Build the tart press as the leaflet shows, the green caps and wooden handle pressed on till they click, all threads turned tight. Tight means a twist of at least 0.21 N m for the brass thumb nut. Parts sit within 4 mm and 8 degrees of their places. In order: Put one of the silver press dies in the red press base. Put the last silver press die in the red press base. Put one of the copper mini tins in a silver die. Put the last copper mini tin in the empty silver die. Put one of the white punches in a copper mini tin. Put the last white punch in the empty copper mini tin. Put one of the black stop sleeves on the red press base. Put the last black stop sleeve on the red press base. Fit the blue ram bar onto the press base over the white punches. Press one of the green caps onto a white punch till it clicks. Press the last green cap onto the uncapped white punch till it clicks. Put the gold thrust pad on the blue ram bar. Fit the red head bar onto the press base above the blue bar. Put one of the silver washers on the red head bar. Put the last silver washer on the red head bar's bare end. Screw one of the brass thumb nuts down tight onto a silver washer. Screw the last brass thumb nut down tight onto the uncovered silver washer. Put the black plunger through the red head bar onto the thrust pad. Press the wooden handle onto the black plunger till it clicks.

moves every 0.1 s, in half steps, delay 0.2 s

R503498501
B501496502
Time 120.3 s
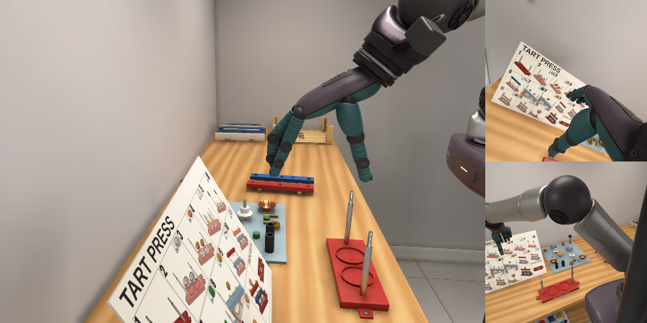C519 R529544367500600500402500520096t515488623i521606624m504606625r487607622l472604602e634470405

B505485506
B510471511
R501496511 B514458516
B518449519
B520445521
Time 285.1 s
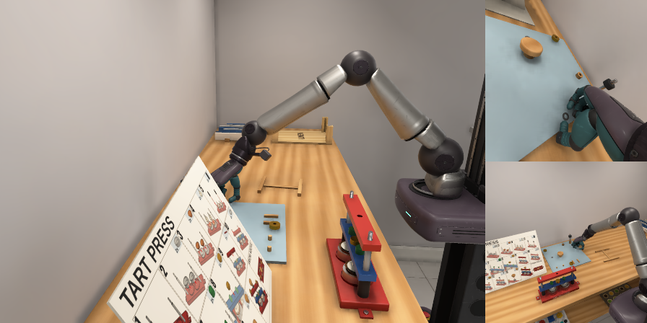C519 R490622504500600500415500447015t517526606i517568607m506543574r490540566l479539560e585523521

hold
Rt501502500i500497500
Rt500505500i500495500
Ri500495500
Rt500503500i501495500
Rt500502500i500495500
Ri500495500
Rt500502500i500495500
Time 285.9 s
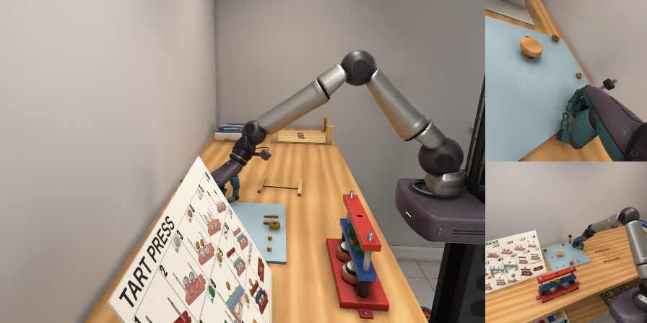C519 R490622504500600500415500447008t517531606i518563608m506543574r490540566l479539560e585522520

Rt500503500i500495500
Ri500497500
Rt501501499i501498499r500500499l500500499
R503502501t501503497i501496497m500500497r500500497l500500497
Rl501500497
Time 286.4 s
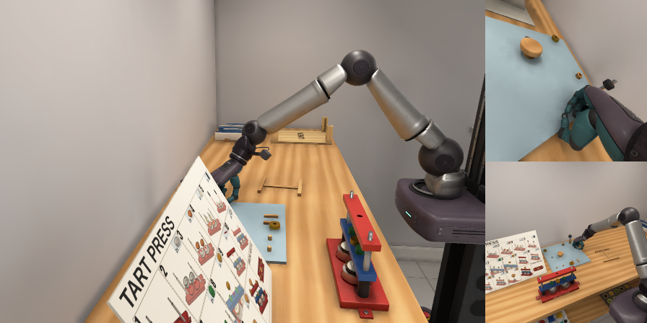C519 R490622504500600500415500447003t517533607i518558609m506543574r490540566l479539560e585522520

Rt500504498i501495498m500500497r500500497
Rm500500497r500500497l501501498
Rm500500497l500500498
Rm500500497r500500497l500500498
Rm500500497r500500497l500500498
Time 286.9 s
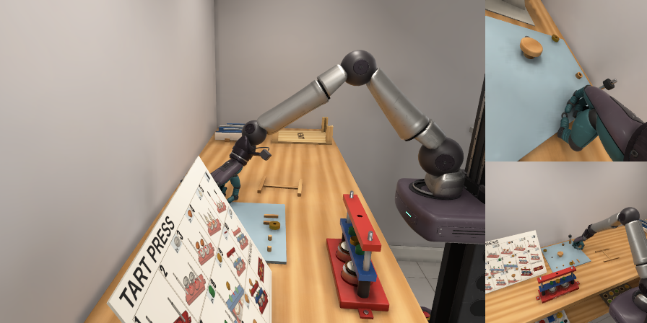C519 R490622504500600500415500447003t518533607i519558608m506543569r490540561l479540555e585522521

R502496499
R504480498m500501498r500501498l500501498
R509464490
R521450472
R537448448m500500499r499501499l500501500
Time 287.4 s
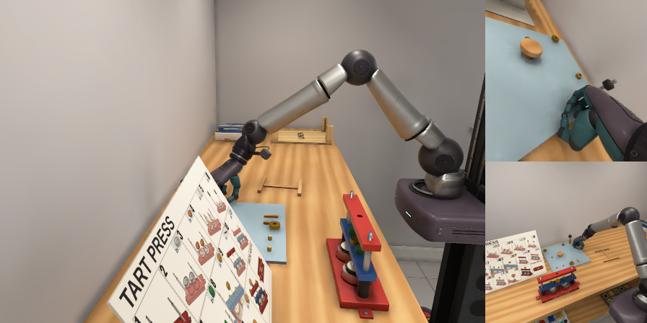C519 R490621504500600500415500447003t518533607i519558609m506544566r490541558l479540553e586522520

R553450424
R566452406500498500500
R574454394
R578454388
R577454387
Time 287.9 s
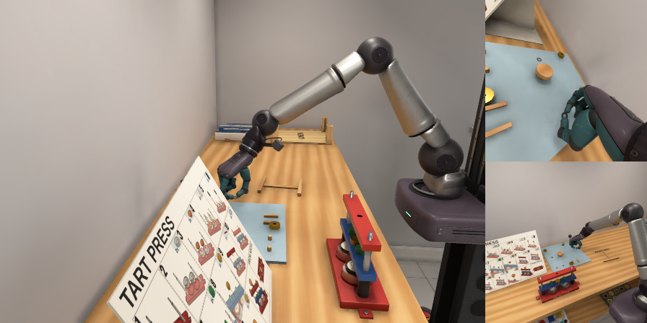C519 R499611491500600500416500446003t518533607i519558609m506544565r490542557l478541552e594514514

R579454386499498498500
R579454388
R578456388
R578454388500498500500
R578454388
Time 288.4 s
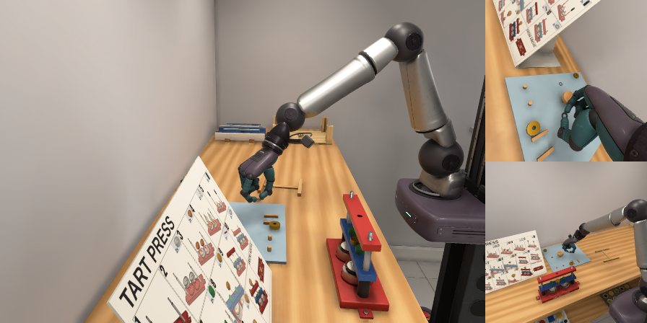C519 R516601465500600500416500446003t518533607i519558609m506544565r490542557l478541552e610504501

R579454388500498500500
R579454388
R578454388
R578454388
R578454388500498500500
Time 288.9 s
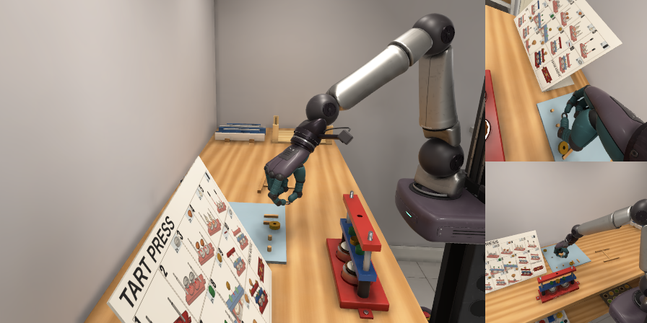C519 R531592442500600500417500445003t518533607i519558609m506544565r490542557l478541552e623500494

R579454388
R579454388
R578454390
R577456391
R571460398499498498500
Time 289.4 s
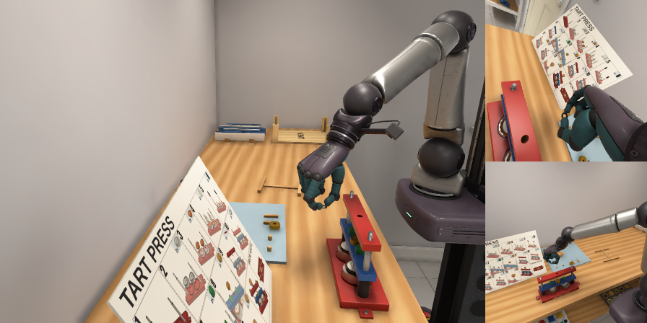C519 R546584421500600500417500444003t518533607i519558609m506544565r490542557l478541552e630498490

R564476409
R554492426
R538512450
R521522472498500501500
R511518489
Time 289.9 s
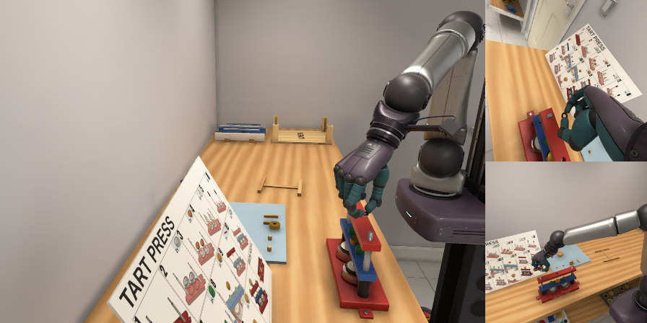C519 R559579402501600500418501443003t518533607i519558609m506544565r490542557l478541552e633499485

R505510496
hold
hold
hold
hold
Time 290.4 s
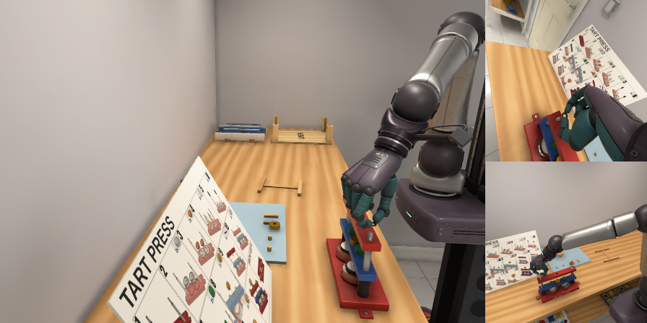C519 R560582399501600500418500443003t518533607i519558609m506544565r490542557l478541552e633500483

hold
R502498504
R500498504
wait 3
R503506503
R503514503
R503518503
R503516501
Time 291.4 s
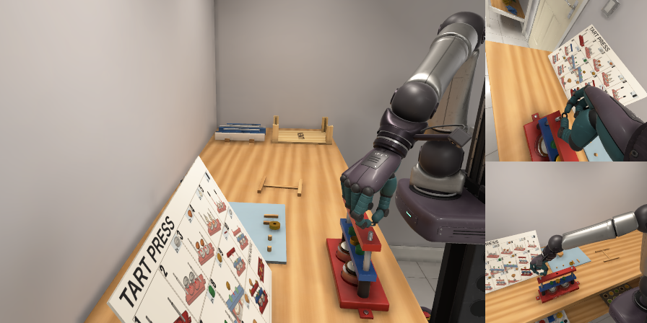C519 R560582399501600500418500443003t518533607i519558609m506544565r490542557l478541552e633500483

R503512501
R501510502i500494496r500501500
R501510502
R501508502
R501506502
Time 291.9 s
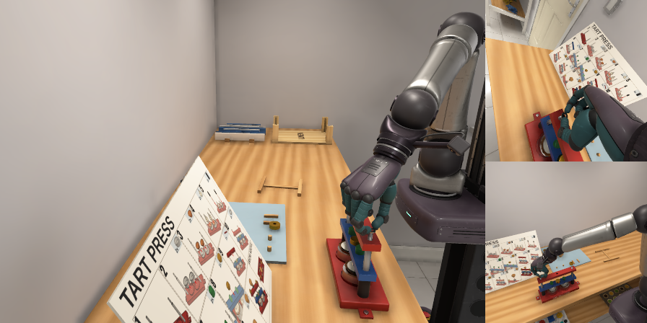C519 R560586399501600500418500443003t518533607i518558608m506544565r490542558l478541552e632500482

hold
hold
hold
R503504503
R503510503
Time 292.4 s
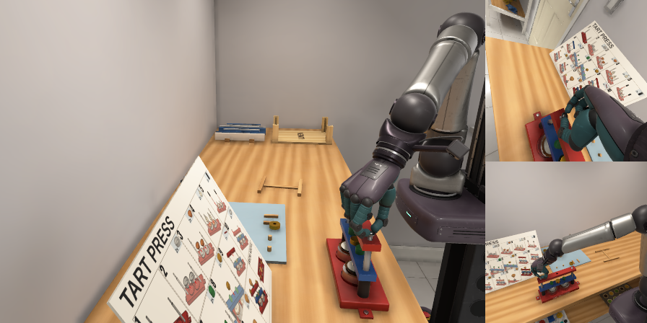C519 R560587399501600500418500443004t518533607i518558608m506544565r490543558l478541552e632500481

R503514501
R501514502
R501510502
hold
hold
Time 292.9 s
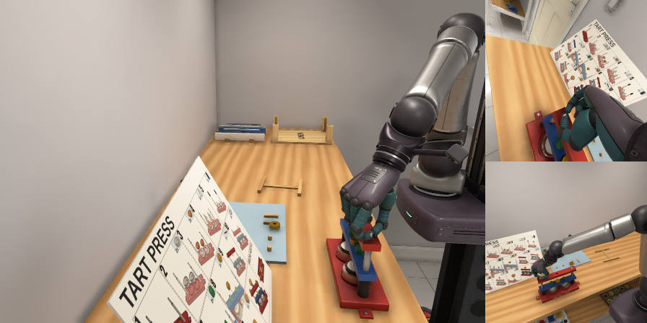C519 R561589399501600500418500443004t518533607i518558608m506544565r490543558l478541552e632500481

hold
R501498502t500502499i501497499
R501496502t500499500i500499500
R501494502t500498500i500502500
R501490502t500495501i499505500
R500476504t500493500i499510500m500500502r500500502l500500501
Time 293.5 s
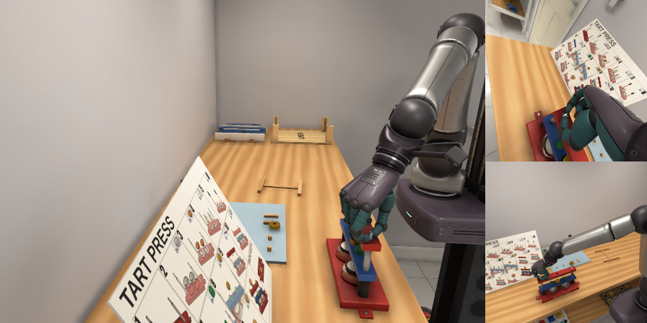C519 R560589399501600500418500443004t518532607i518558608m506544565r490543558l478541552e632500481

R495460509t499496499m500499506l501498503
R478452526500502500500m500500506r500497504l500499503
R458456545500504500500m500500506r500498504l501498503
R434482566500506500500i500500499m500500504r500500503l501498503
R419510583500506500500m500500503r500501503l501499503e481502508
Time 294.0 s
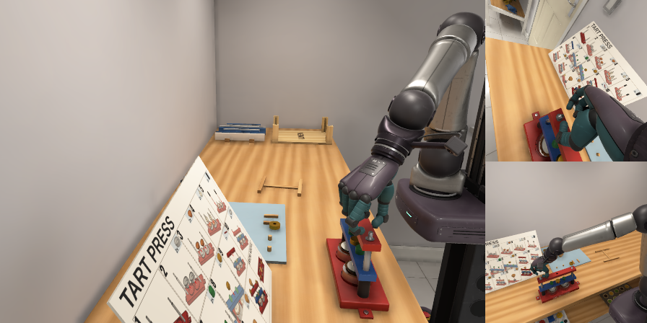C519 R559584400501600500418500443015t517526606i517567608m506543570r490542560l478540555e632500483

R410534591500506500500r500500502
R407548594500508500500r500500502
R405552595501508502500l500500501
R405554595501508502500r500499501
R404554593501508502500r500499501
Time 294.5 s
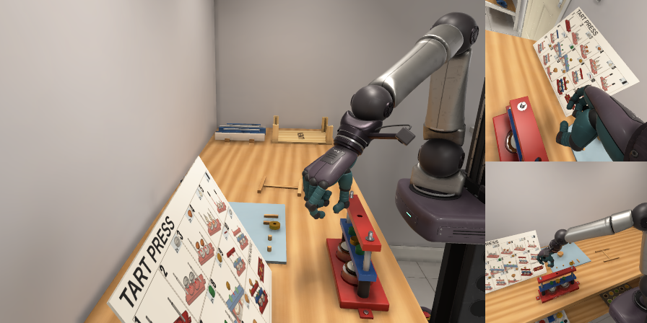C519 R543586416501600500415501447015t517526606i517567607m506544574r490541565l479539559e628500485

R403554589500508500500
R398554583500508500500
R393554576498508501500
R387556568499508503500
R383554558499508503500
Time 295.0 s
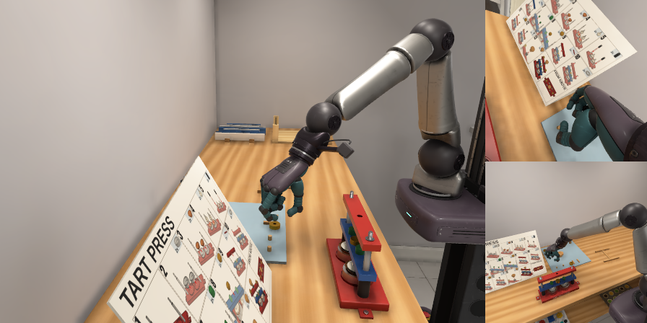C519 R521599436501600500412501452015t517526606i517567607m506544574r490540566l479539559e611505486

R381554542501506502500
R385554530501506502500
R400554519500506500500
R419554514
R445550509
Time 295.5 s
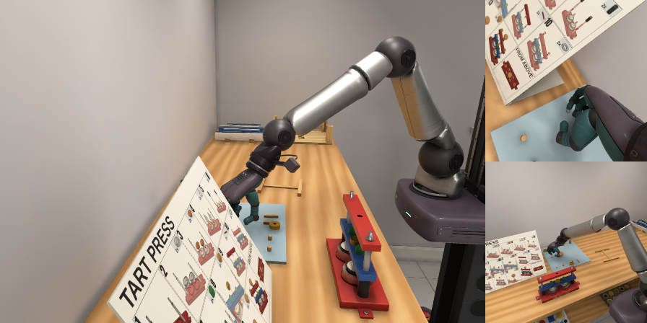C519 R499609445501600500410501456015t517526606i517567607m506544574r490540566l479539559e595515487

R468542507499502503500
R487528505
hold
R501504502
hold
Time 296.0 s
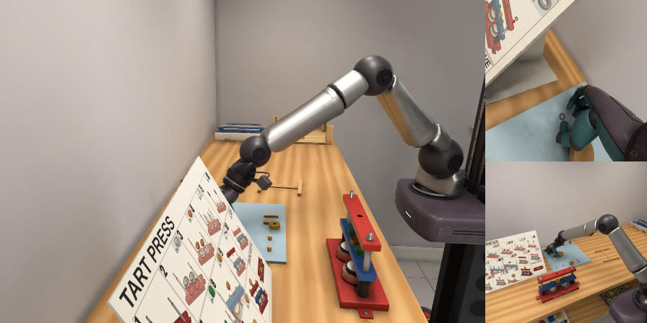C519 R487619446500600500409500458015t517526606i517567607m506544574r490540566l479539559e584525486

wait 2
R503500501
R502504499
R502508499
R502512499
R503512501
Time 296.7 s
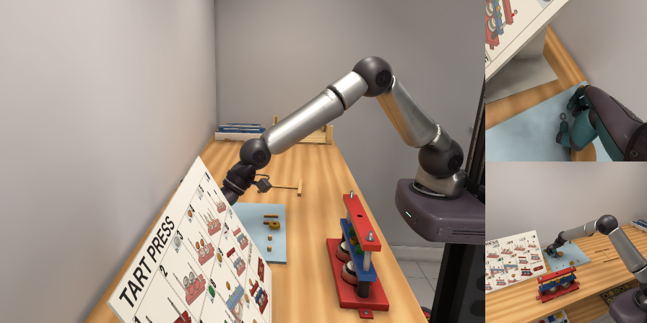C519 R487620446500600500409500458015t517526606i517567607m506544574r490540566l479539559e584525486

R503514501
R501512502
R501510502
R503498501
Ri499501501
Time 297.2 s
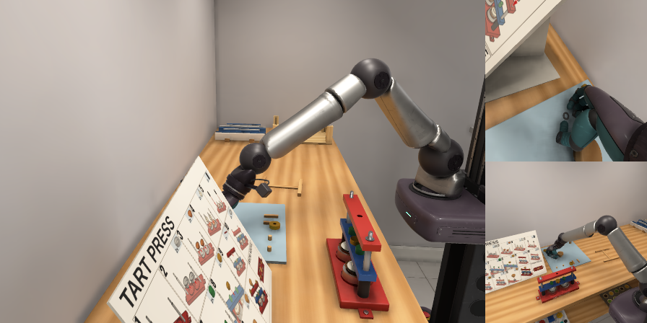C519 R487623446500600500409500458014t517526606i518567607m506544574r490540566l479539559e583526486

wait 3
Ri499501501
Rt500505500i500496501
hold
Ri501495500
Ri501495500
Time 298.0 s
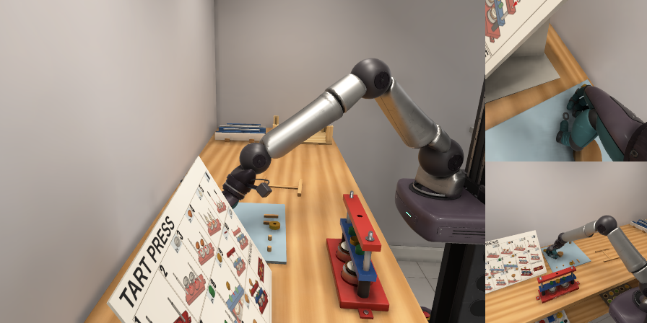C519 R487622446500600500409500458011t517529606i517566608m506544574r490540566l479539559e583526485

Ri501495500
Rt500502500i500495500
Rt500503500i500495500
Rt500503500i500495500
Rt501500499i500499499
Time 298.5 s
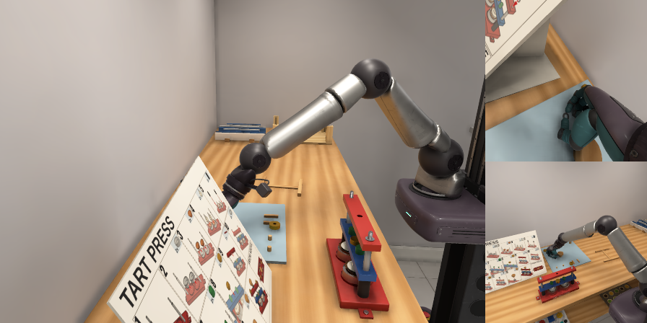C519 R487622446500600500409500458004t517532607i518558608m506544574r490540566l479539559e583526485

Rt501503498i501497498m500500498r500501498l500501498
Rm500500497r500500497l501500497
Rt500504498i500496498m500500497r500500497l501501497
Ri500496498m500500497r500500497l501501497
R501498502m500500497r500500497
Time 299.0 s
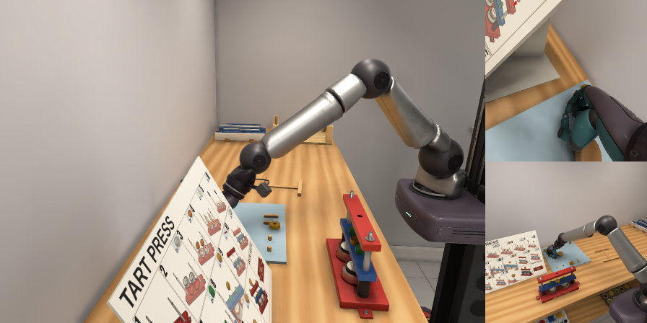C519 R487622446500600500409500458003t518533606i518558608m506544571r490540563l479539557e583526485

Rm500500497r500500497l500500498
Rm500500497r500500497l500500498
hold
R503488501m500500497r500501498l500501498
R503472501
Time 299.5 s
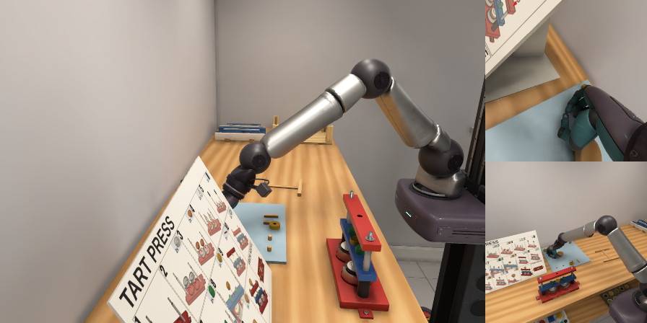C519 R487622446500600500409500458003t518533606i518559608m506544567r490540559l479540553e583526486

R512448502
R526428500m500501499r500502499
R552418500
R582414499
R606418500
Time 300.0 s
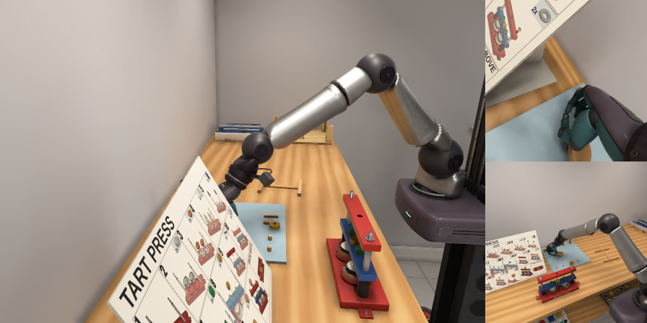C519 R490613446500600500409500458004t518533606i518559608m506545564r490542557l478541552e588520486

R625426499
R632434500502502499500
R636438501
R638440500
R638440500
